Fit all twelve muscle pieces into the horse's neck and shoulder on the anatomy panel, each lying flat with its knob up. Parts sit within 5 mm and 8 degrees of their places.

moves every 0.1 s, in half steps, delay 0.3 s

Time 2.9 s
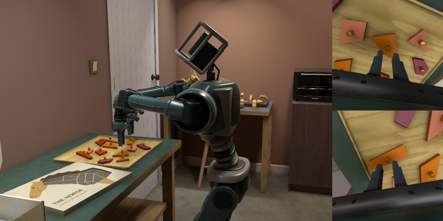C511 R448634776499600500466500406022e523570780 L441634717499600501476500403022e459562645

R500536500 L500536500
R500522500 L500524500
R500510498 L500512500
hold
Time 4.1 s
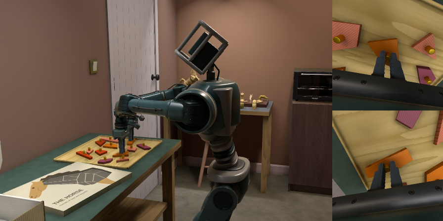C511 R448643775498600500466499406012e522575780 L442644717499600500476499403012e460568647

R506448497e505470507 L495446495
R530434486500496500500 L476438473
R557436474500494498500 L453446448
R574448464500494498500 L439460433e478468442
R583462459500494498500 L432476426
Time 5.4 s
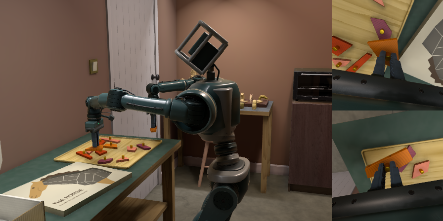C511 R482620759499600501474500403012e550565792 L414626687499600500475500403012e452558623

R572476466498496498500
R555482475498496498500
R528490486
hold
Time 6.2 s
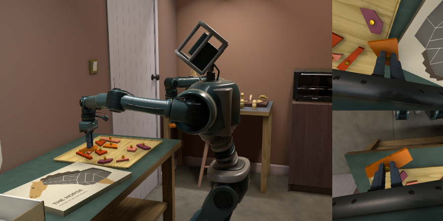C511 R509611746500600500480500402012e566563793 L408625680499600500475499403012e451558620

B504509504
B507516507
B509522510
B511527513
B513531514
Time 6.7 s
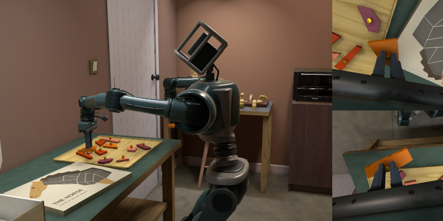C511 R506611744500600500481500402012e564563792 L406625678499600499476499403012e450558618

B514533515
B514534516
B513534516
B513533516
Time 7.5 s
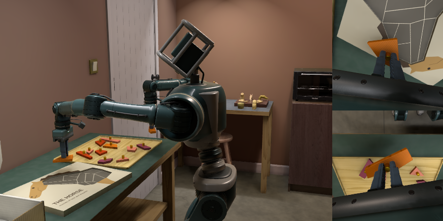C511 R480611716501600500489500401012e535563770 L386625641499600500484500401012e436558587

B504509504
hold
hold
hold
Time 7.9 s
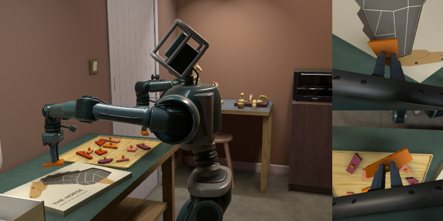C511 R473611708501600500492500400012e524563762 L380625630499600500487500401012e431558575

hold
hold
hold
hold
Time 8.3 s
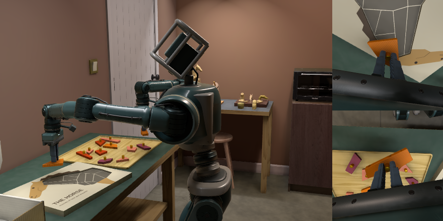C511 R472611707500600500492500400012e523563761 L380625630499600499487499401012e431558575

L500514500
L498530498
L498536498
L498530498
L498520498
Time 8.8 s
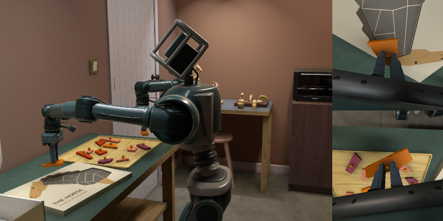C511 R472611707501600500492500400012e523563761 L380626630499600500487499401012e431559575

L498508500
L500502500
hold
hold
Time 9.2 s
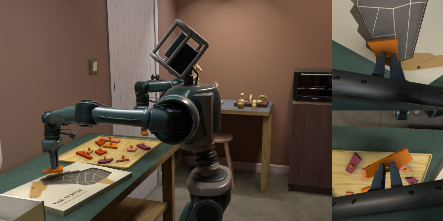C511 R472611707501600500492500400012e523563761 L380632629499600500487499401012e430563575

hold
L500514498
L501526496500502502500
L502530498
L500526500
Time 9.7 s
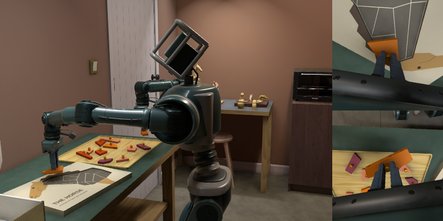C511 R472611707501600500492500400012e523563761 L380633629499600500487499401012e430563575

L500522500
L500516500
L496510501
L494506503
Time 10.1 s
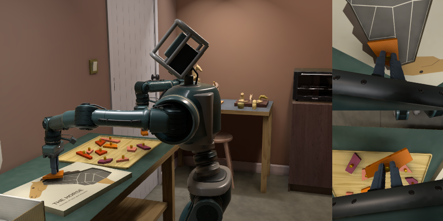C511 R472611707501600500492500400012e523563761 L380639629498600500486499401012e430566575

L496504503
L498504502
L500504500500500500500
L500504500
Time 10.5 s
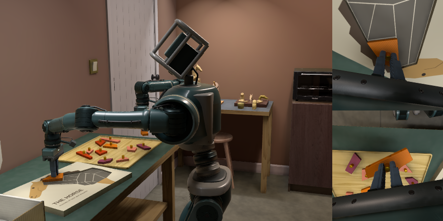C511 R472611707501600500492500400012e523563761 L379641629498600500486499401012e430567576

hold
hold
L500504500500500500510
hold
hold
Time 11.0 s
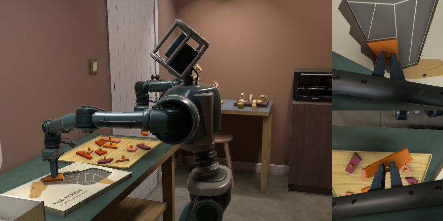C511 R472611707500600500492500400012e523563761 L379642629499600500486499401012e430568577

hold
hold
hold
R483504480 L500472500
R464508458 L505446495500498500500
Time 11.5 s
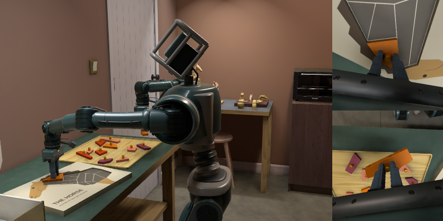C511 R472611707501600500492500400012e523563761 L379642629499600500486499401022e430568577

R448512440 L527438476500492500500
R438514430 L554444454500486500500
R433514424500500502500 L571456442500482500500
R433514422e400490449 L578470437500480498500e522456408
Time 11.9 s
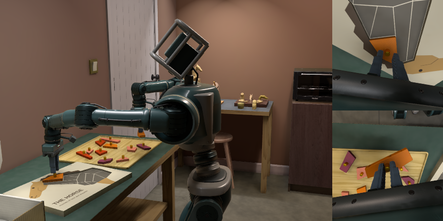C511 R467613701501600500492500400012e516562760 L380635628498600500488499401022e430565575

R433516424e408492444 L580476435500482498500e529462411
R433514424498500502500e415498439 L582476435500482498500e533470415
R433514422e420500432 L582476435500482498500
R433516424 L582478435500482498500
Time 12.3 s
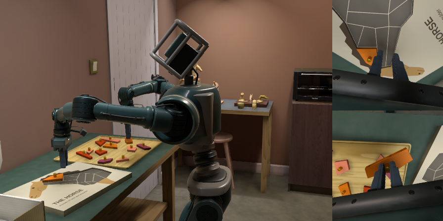C511 R454615687501600500492500400012e493560750 L393627618498600499499499400022e433554556

R434516426 L580478435499482496500
R431514424 L580476435500482498500
R431514424501500504500 L582476437500482498500
R431514424 L582476435500482498500e565504425
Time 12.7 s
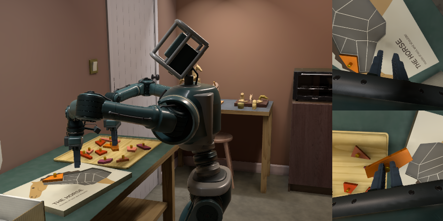C511 R438619668501600500492500400012e475560736 L413621602498600500514500401022e442549537

R433514424 L580476435500482498500e569510428
R431516424 L578478437500482498500e572520432
R432518426498500502500 L566482449500486498500
R436524432 L549488461500490498500
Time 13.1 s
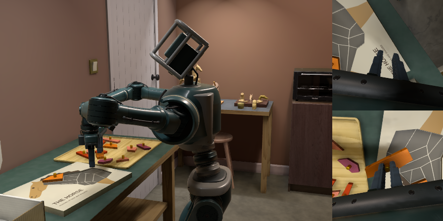C511 R423623651499600500492500400012e463563718 L430615588499600500527500404022e454549520

R453532452 L525494478500494498500
R474536473 L507498493
R487528492
R496514501
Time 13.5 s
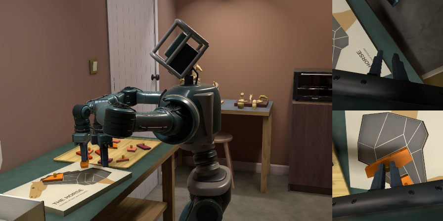C511 R409627636499600500492500400012e456567697 L443612578499600500536500407022e468554507

R500504500
hold
hold
hold
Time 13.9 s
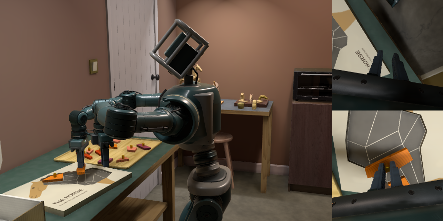C511 R407632634499600499492499400012e455570691 L443612577500600500537500407022e469555507

R500510502
R498522502500498500500
R498526500e502506500
R500524498
R500520500
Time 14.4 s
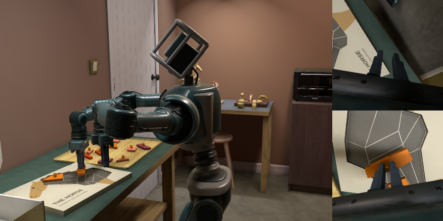C511 R407634634499600500492499400012e455571691 L443612577500600500537500407022e469555507

R500518500
R498512502
R499508504
R499504504
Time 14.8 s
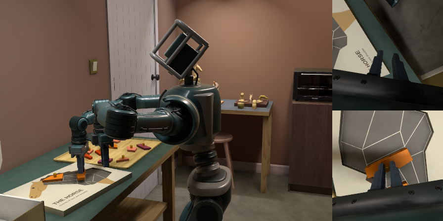C511 R407639634499600499493499400012e455573691 L443612577500600500537500407022e469555507

R498504502
R500504500
R500504500
hold
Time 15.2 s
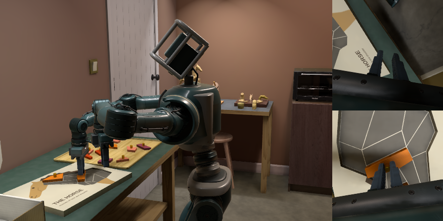C511 R406641634499600499493499400012e455574691 L443612577500600500537500407022e469555507

hold
R500502500500500500510
hold
hold
hold
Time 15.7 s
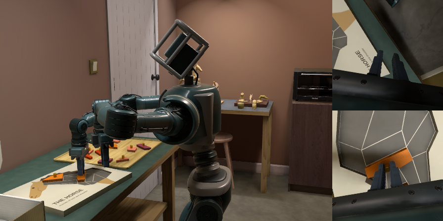C511 R406641634499600499493499400012e455575691 L443612577500600500537500407022e469555507

R500500500
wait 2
R500474500
R503446506500502500500
R517428522500506500500
R535424538500510500500e510454563
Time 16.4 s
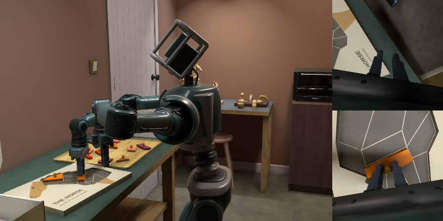C511 R406641634499600499493499400022e455575691 L443612577500600500537500407022e469555507

R548432554500512500500e516454577
R555440561500512498500e523458580
R557444565500512498500
R557444567500512498500
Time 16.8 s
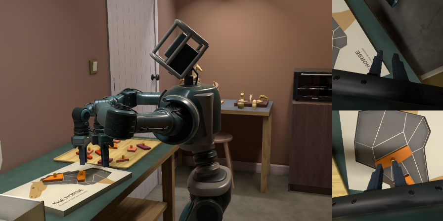C511 R410627638498600499489499401022e456567699 L443612577500600500537500407022e469555507

R557444567500512498500
R559444567502514498500
R559444565502514498500
R559446565500512498500e553470564
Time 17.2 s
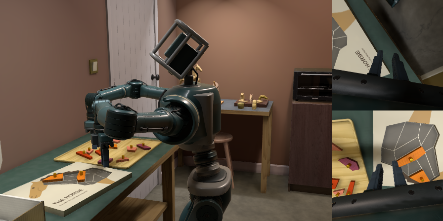C511 R422615652498600499480499402022e463559717 L443612577500600500537500407022e469555507

R559446567500512498500
R557444567502512498500
R557444565502512498500
R557444565500512498500
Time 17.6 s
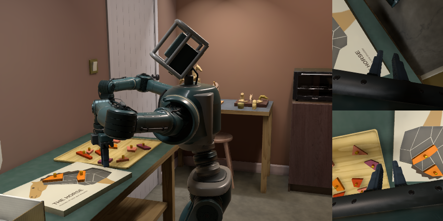C511 R434604665499600500472499404022e473553732 L443612577500600500537500407022e469555507

R557444565500512498500
R559444567502512498500
R559444567502514498500
R557444565500514498500
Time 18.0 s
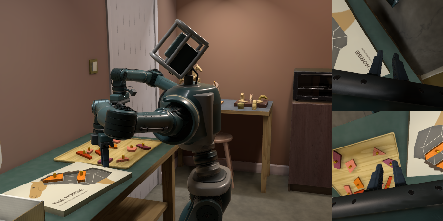C511 R448590681499600500462499408022e487549744 L443612577500600500537500407022e469555507

R557444565500512498500e573496531
R557446563500512498500e576490524
R548456554500510498500e567490517
R534466540500506498500
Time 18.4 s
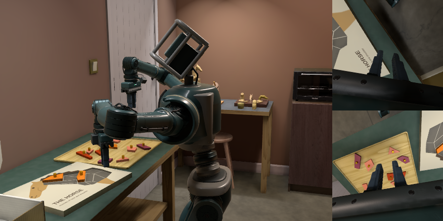C511 R461578695499600500453499412022e503548753 L443612577500600500537500407022e469555507

R517482520502504498500
R505494505
hold
R500500500500500500500
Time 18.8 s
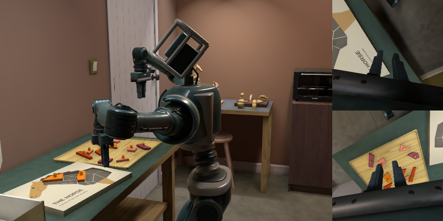C511 R471568707500600499447499415022e516547757 L443612577500600500537500407022e469555507

B500499499
B500495494
B499487484
B498479474
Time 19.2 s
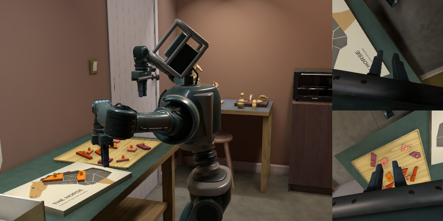C511 R472568707500600500446500416022e517546757 L443612577500600500537500407022e469555507

B497474468
B498474468
B498479473
B499487483
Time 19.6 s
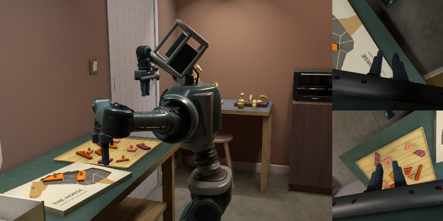C511 R477568714500600500443500418022e524546762 L442612586500600500533500405022e465555514

hold
hold
R480516505 L499506522 B500500500
R464534515 L501510550
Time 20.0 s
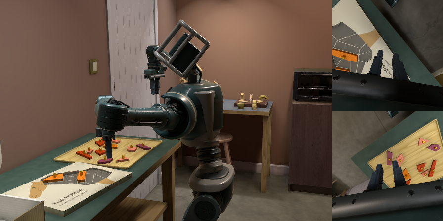C511 R488568728500600500436500423022e538547771 L443612603500600500525500403022e459555529

R447552527 L502512576
R435560527500498500500 L502516589
R429564526 L502518593e437462601
R429564528500498502500 L500518595
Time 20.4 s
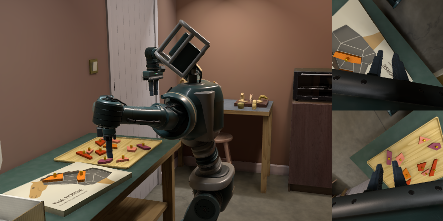C511 R484571729500600500436500423022e537548772 L443613608500600500525500403022e455552534

R431564529 L501518597500498502500
R431564527500498502500 L503518596
R429564526e463512493 L503518596
R429564528500498502500 L501518597
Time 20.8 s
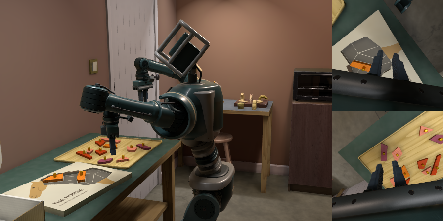C511 R469585735501600500437500422022e530552772 L443617628500600500524500403022e441544555

R429564530 L500516595e485502601
R431564527500498502500 L500518595e491504598
R429564528 L500518595e497510599
R429564528 L501518597
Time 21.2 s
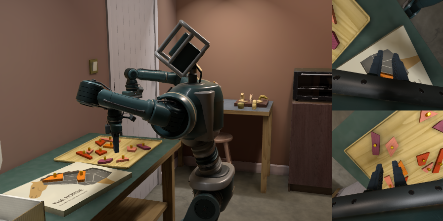C511 R454599742500600500438500422022e522556770 L444621650499600499525500403022e433544579

R429564528500498502500 L503518596
R429562528 L503518596
R431564525 L500520593
R436568523500498502500 L499526587
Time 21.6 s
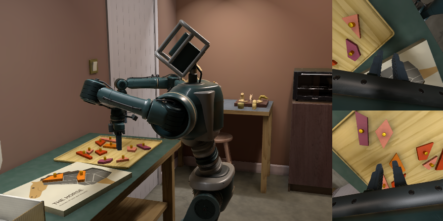C511 R441611747500600500439500421022e511560767 L445624668499600499525500403022e433546600

R458562516 L500536561
R479550509e482516486 L500540532
R490528503e493508493 L497528510
R496510499
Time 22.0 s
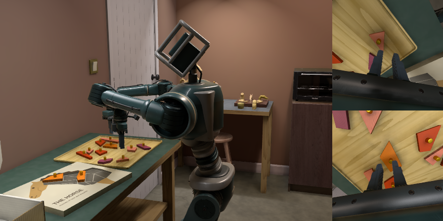C511 R426625753500600500439500420022e499568760 L445629689500600500525500403022e436553620

hold
R500500500 L500500500
hold
hold
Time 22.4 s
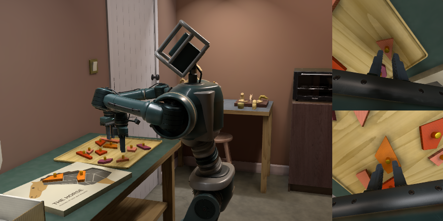C511 R421634755499600500440500420022e496570758 L445635695500600500525500403022e437557624

R500512500 L500512502500500502500
R498524500500500502500 L500524502
R498534500 L500534502
R500536500 L500538500
R500528500 L500530500
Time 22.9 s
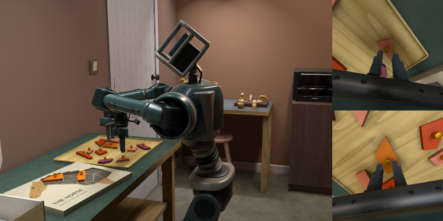C511 R421636755499600500440499420022e496571758 L445636695499600500525500403022e437558624

R500516500 L500516500
L500506500
R500502500
hold
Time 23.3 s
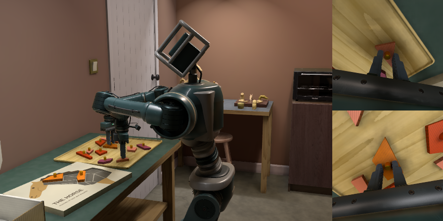C511 R421642755498600500440499420022e496574758 L445644696499600500525500403022e437562626

hold
R500500500500500500478 L500500500500500500478
hold
hold
hold
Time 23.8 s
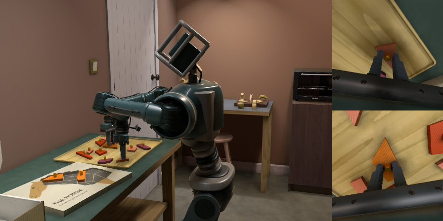C511 R421643755498600500440499420022e496575758 L445644696499600500525500403022e437562626

hold
hold
R500472498 L500474498
R501446490500502500500 L499448492500502500500
R505440459500506500500e504466503 L499438464500508500500e489454461
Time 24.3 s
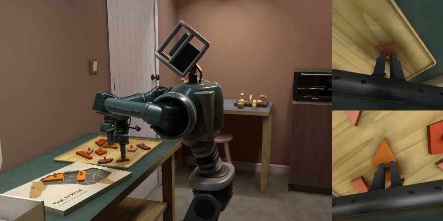C511 R421643755498600500440499420012e496575758 L445644696499600500525500403012e437562626

R510452426500510500500e500468502 L499442434500516500500e481450434
R513468403500510500500 L498456411500520498500e479458416
R514484395500512498500 L499468401500520498500
R514492393500512498500 L499476399498520498500
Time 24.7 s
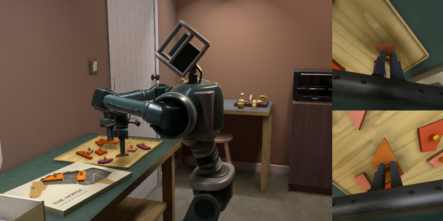C511 R422635751498600500438499421012e497570758 L445636692498600500523501403012e436556621

R514492393500512500500 L499478399498520498500
R514490393498512500500e473490475 L498478397500520498500
R514490393498512500500e470486470 L498476397500520500500
R514492393500512500500 L499478399498520500500e514488395
